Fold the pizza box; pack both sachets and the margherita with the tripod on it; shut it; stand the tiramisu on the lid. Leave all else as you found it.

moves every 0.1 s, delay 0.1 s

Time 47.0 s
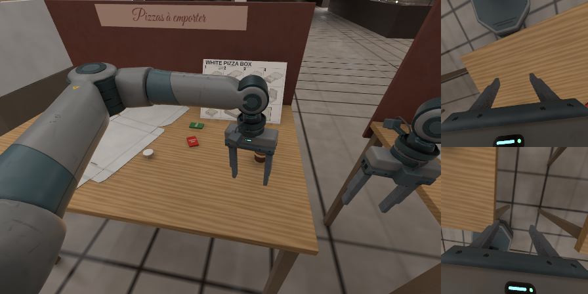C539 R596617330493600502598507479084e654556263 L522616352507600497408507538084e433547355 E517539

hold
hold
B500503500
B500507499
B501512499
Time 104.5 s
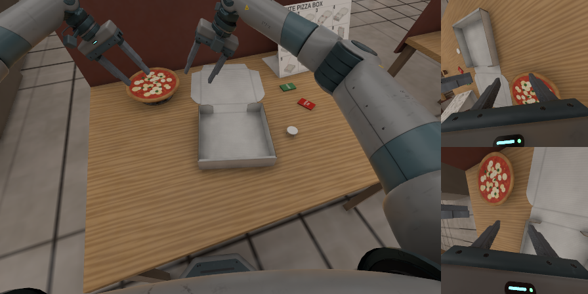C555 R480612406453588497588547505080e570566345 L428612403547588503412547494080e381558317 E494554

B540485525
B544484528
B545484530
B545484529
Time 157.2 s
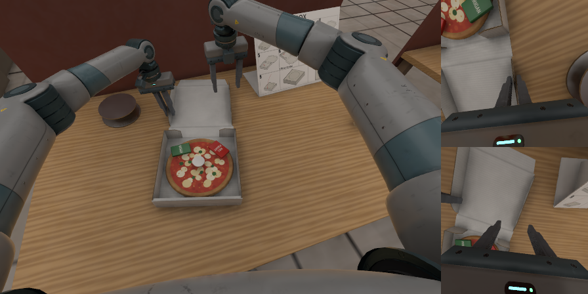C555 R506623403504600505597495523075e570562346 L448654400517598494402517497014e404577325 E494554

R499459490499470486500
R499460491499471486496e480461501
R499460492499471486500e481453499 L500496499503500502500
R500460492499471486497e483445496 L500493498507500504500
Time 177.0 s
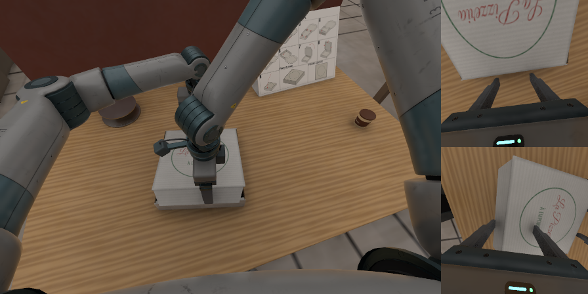C555 R492634312500600504495496600107e544506337 L482650376499600499400499496085e413576328 E494554

R500503507505500500500 L501500491
R500504510504500500500
R500504513
R500503515
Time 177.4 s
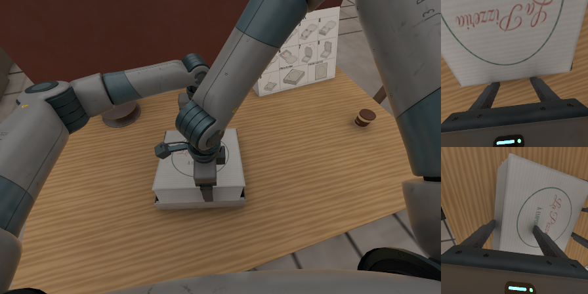C555 R491635315500599510495490599107e543507337 L483652373500600500400500495085e411578328 E494554

R500502515499500500500e507502502
R500503510e504503502
R500505506501500500500 L500499498
R500509502503500500500
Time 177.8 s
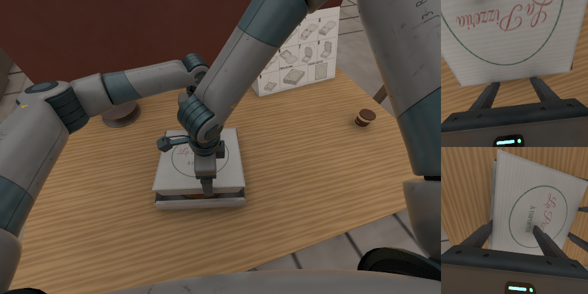C555 R491636320499600509495491599108e545508338 L483652373500600500400500495085e411578328 E494554

R500511501504500500500e497516506
R500509501e500516506
hold
R501503501
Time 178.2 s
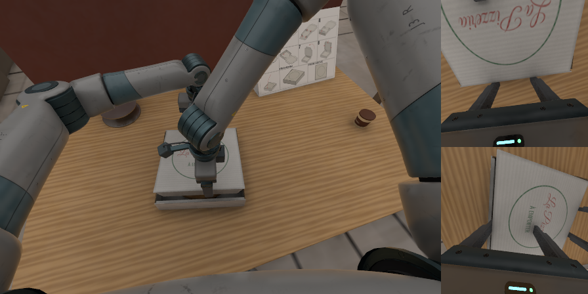C555 R491639320499599514495486599108e543511339 L483652374500600500400500495085e411578328 E494554

hold
hold
R501503496496500500500 L500499497
R501504491493500500500 L500498499
R501508487488500499500 L500495503
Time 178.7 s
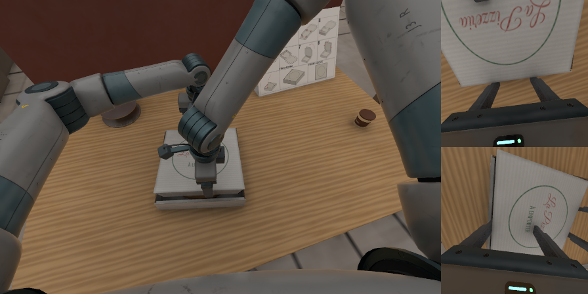C555 R491639320499599514495486599109e543512339 L483652374500600500400500495085e411578328 E494554

R501511486485500499500 L500489508
R501511488485500499500 L500476510
R501508492487500500500 L500467509
R501504495492500500500e509508504 L501472505
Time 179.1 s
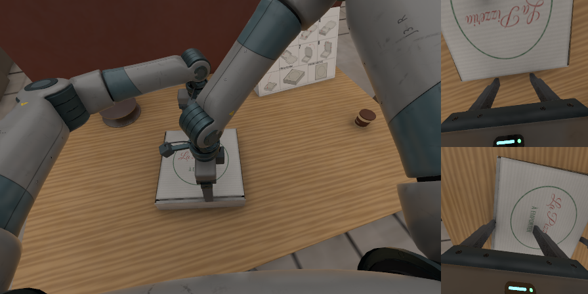C555 R491642317500600502495498600107e546516341 L482648376500600500400500495085e412575329 E494554

R501501496496500500500e505505502 L500485501
Re502503501
hold
L500499499
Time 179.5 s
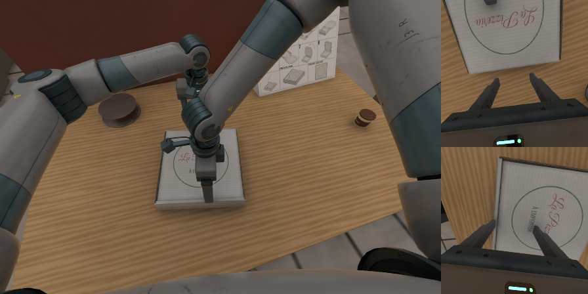C555 R491643316500600495495505600107e548517342 L482641377500600500400500495085e412572330 E494554

hold
hold
hold
L500498498
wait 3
R501489497 L500476499e499486502
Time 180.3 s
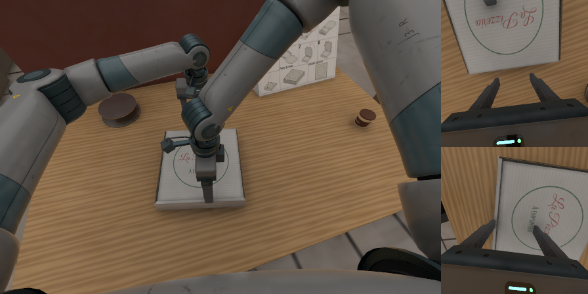C555 R491643316500600495495505600107e548517342 L482641377500600500400500495085e412572329 E494554

R504478499 L498454497e495472503
R521479508 L486445490
R542488517500500500496e560505503 L472455479
R556497525e581521505 L458473471
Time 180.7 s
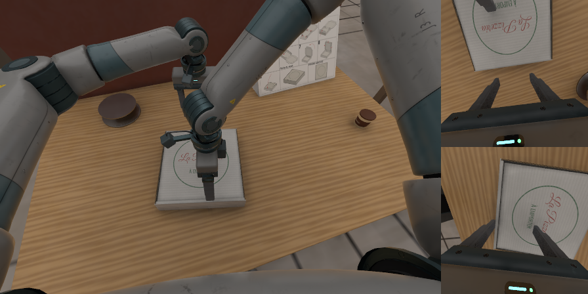C555 R494638317500600495495505600107e553513341 L481628376500600501400500495085e409564330 E494554

R560500528e588528501 L450487467
R560500528e587531494 L446496464
R560499528501500499495e582528487 L444498462
R560499527e578528481 L444498461
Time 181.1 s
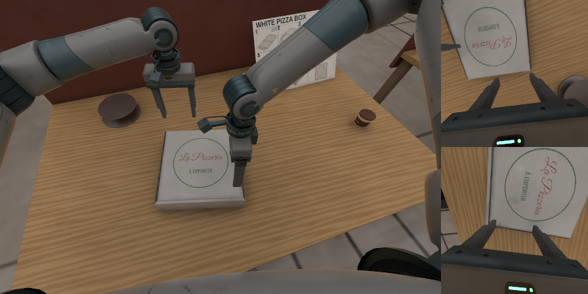C555 R514637327500600494495506600103e583521341 L464622365500600501400500495085e390561322 E494554

R560499527e571524476 L444498461
R560500528501500500500 L444499462
R560500528502500500495e558514469 L444499463
R560500528e552512468 L444499462499500500500
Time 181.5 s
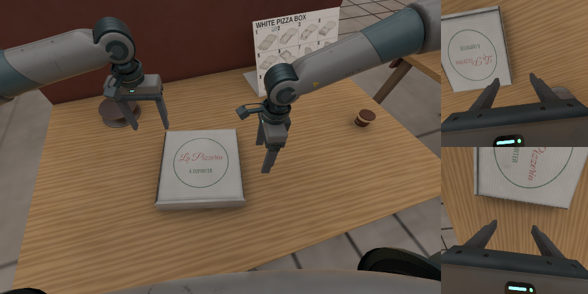C555 R536637337500600495495505600098e611530333 L444621352500600501400500495085e370561309 E494554

R560499528e547514468 L444498462
R559499528e541513469 L445497462
R559499527501500499495e536510470 L448498465
R559499527 L465499475
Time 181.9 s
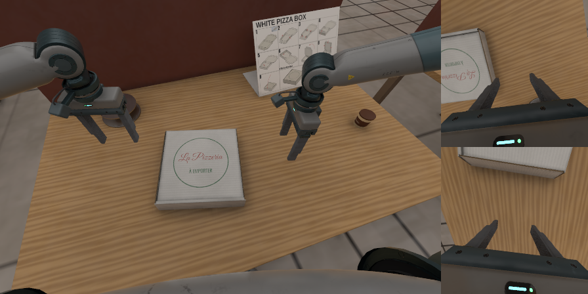C555 R558637348499600496495504600093e630534320 L423620338500600501400500495085e353560290 E494554

R560499528e527515474 L483499488
R560500529
R561501528501500499495
R560499528
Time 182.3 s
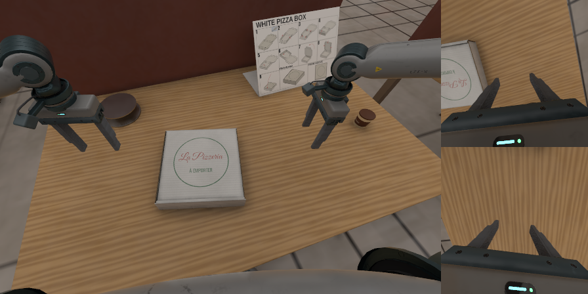C555 R580637359500600497495503600088e641539310 L414620332500600500400500495085e347559280 E494554

R559498527
R559498527502500500500
R559499527502501500495e505503494
R560499528
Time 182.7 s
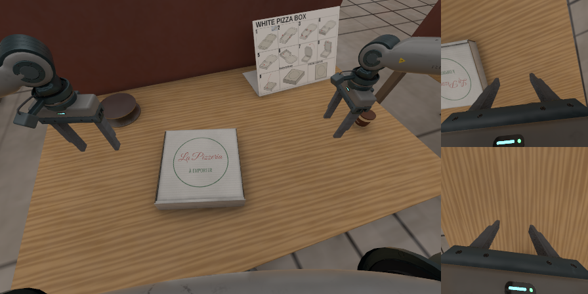C555 R602637369499600497495503600083e647542303 L414620332500600500400500495085e347559280 E494554

R559499529501500499500
R559499528
R559499528501500499495
R559498528
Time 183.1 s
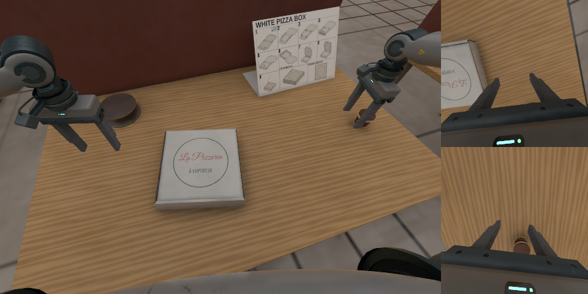C555 R624637380499600498495502600078e647544303 L414620332500600500400500495085e347559280 E494554

R556499526502500499500
R537499518
R517499508
hold
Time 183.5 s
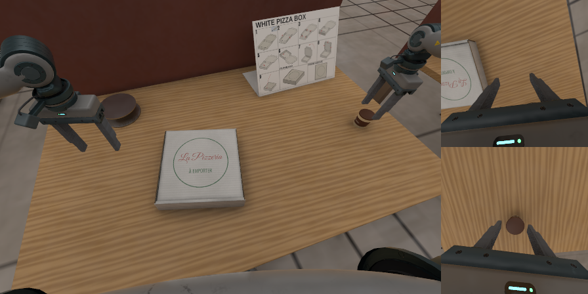C555 R644637389499600499495501600073e644547307 L414620332500600500400500495085e347559280 E494554

hold
R499498499
hold
hold
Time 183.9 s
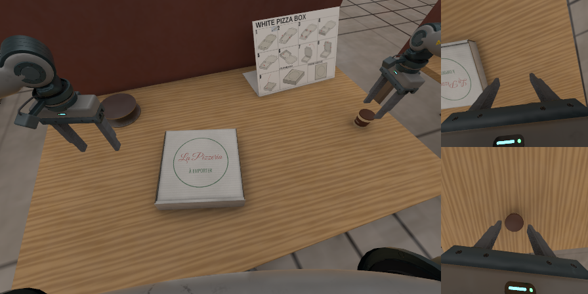C555 R645637390500600500495500600073e644547308 L414620332500600500400500495085e347559280 E494554

R498498499e496496505 L499500499
Re497497503
hold
hold
R499499499 L499500499
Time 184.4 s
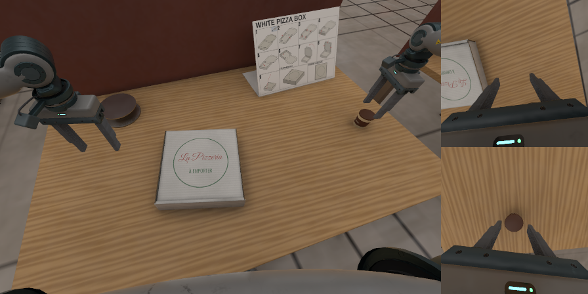C555 R644637390500600500495500600073e643546308 L414620332500600500400500495085e347559280 E494554

hold
hold
R499516498
R499533497
R499541497
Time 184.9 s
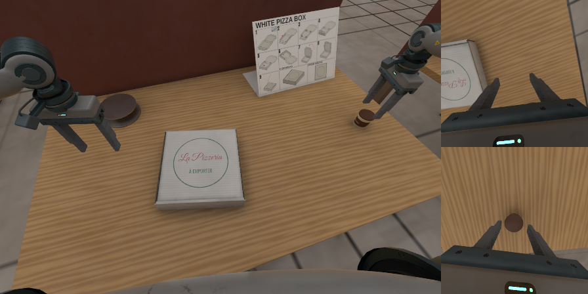C555 R644639390500600500495500600073e643547308 L414621332500600500400500495085e347559280 E494554

R500534499
R499520499
R499508498
hold
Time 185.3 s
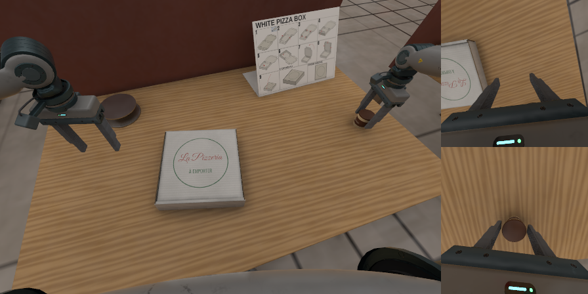C555 R644652390500600499495501600073e641553310 L414621332500600500400500495085e347559280 E494554

hold
hold
R499499499500500500497
hold
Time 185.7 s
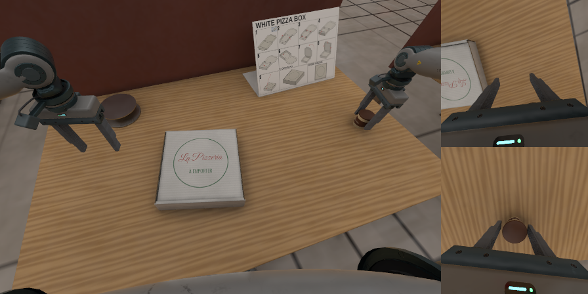C555 R644653390500600500495500600073e642553310 L414621332500600500400500495085e347559280 E494554

R499498499500500500497
R500498499
R500498499500500500497
hold
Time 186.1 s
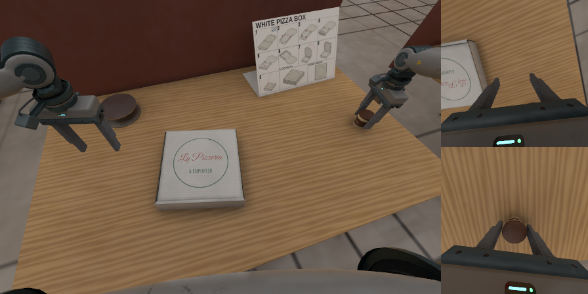C555 R644652389500600500495500600067e642553310 L414621332500600500400500495085e347559280 E494554

R499499499500500500497
hold
R499499499500500500497
hold
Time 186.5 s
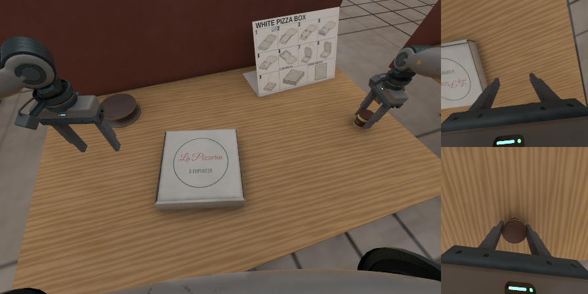C555 R644653390500600499495500600061e641553310 L414621332500600500400500495085e347559280 E494554

R500498499500500500497
hold
R500497499
R499492499
